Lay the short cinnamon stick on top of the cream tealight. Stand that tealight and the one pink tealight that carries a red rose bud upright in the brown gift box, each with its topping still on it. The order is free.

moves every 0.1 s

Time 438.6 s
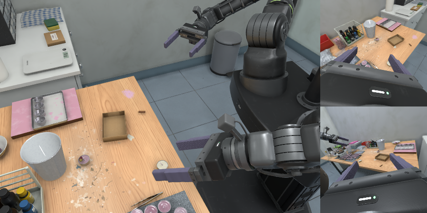C544 R517634465442515420419502559110e625578501 L503629332422555529548524584110e621541290

hold
R500499500
R499498503502500500500
R498496508504501500500
R498493512506502500500
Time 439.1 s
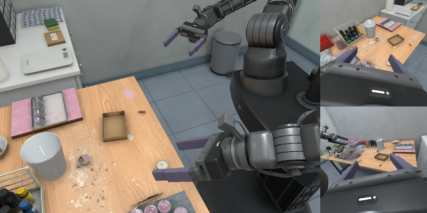C544 R516633467441517421420500560110e625577501 L503629332422555529548524584110e620540291

R496489516509502500500e498477492
R495486519512502500500e495470490
R493483520513502500500e494466487
R491480521515502500500e491465485
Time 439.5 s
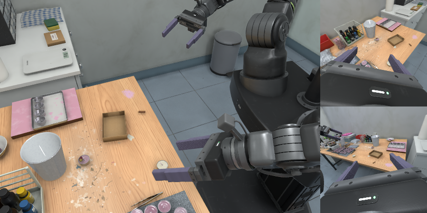C544 R515628474439528426421491561110e623564496 L503629332422555529548524584110e620540291

R489478519516501500500e487463482
R487477515517500499500e483461479
R483477511518499498500e478460477
R479480505518498498500e472461475
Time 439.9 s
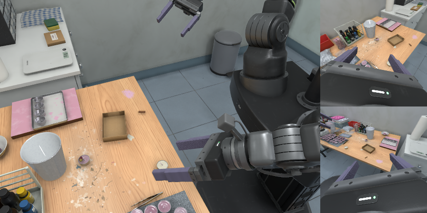C544 R508617483440550438421475556110e615547487 L503629332422555529548524584110e620540291

R476485498517496497500e466464474
R473490491516494496500e460469474
R471497483514492495500e455473475
R470507477512491494500e451479476
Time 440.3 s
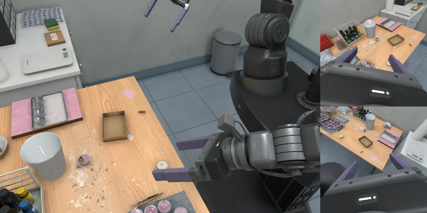C544 R496613479449568447415468542110e597533475 L503629332422555529548524584110e620540291

R471516472510491494500e449486478
R473525468507490493500e448493481
R476532463504490492500
R480538460502490492500
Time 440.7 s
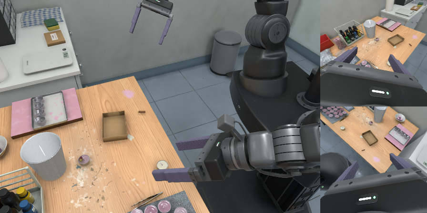C544 R484624465465579449406475524110e574529467 L503629332422555529548524584110e621541291

R485541459499490493500e451510492
R490542459497491493500e455515497
R495542460495493493500e459518499 L501499500
R498539459494494494500e464520500
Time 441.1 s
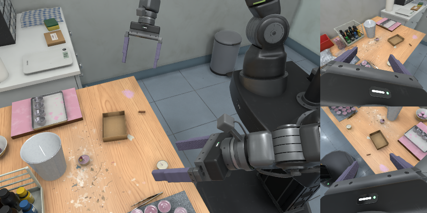C544 R479643446483580442401487511110e552535464 L503629332422555529548524584110e620540291

R501535463494495494500e469521502
R503530466494496495500e473521503
R504525470493497496500e478519503
R505520474494498496500e482517503
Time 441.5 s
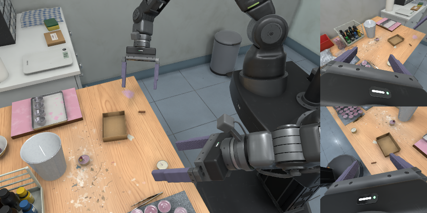C544 R479656432493575435400496506110e540545465 L503629332422555529548524584110e621540291

R504515480495498497500e487513503
R503509486497499499500e492509502
R502505492498500499500
hold
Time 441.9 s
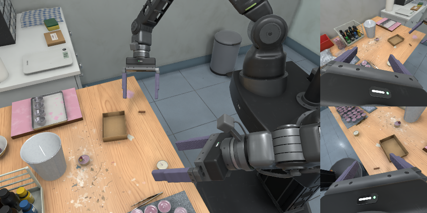C544 R481663424498571429400500503110e536549466 L503629332422555529548524584110e621541291

hold
hold
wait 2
R502499500
hold
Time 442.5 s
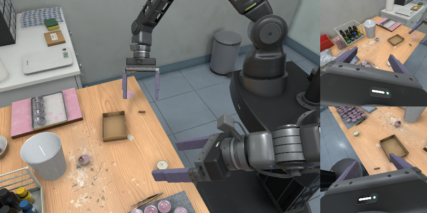C544 R481663424498571429400500504110e536549466 L503629332422555529548524584110e621541291

hold
hold
R501508501500500501460
R501517502499501501460
R500522502499501500460
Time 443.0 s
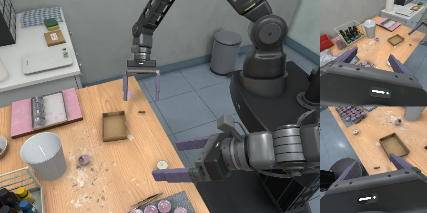C544 R481666424497570429400500504110e534551466 L503629332422555529548524584110e621541291

R500522502499501500500
R501521501499501500460
R500518501500501501460
R500515500500500501460
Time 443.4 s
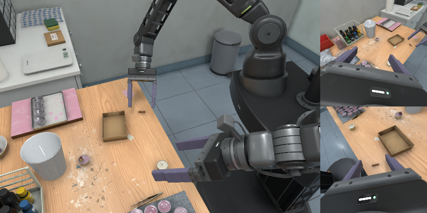C544 R480676425496569428400500505077e530558468 L503629332422555529548524584110e621541291

R501512500500500500465
R501509500
R501506500
R501503500
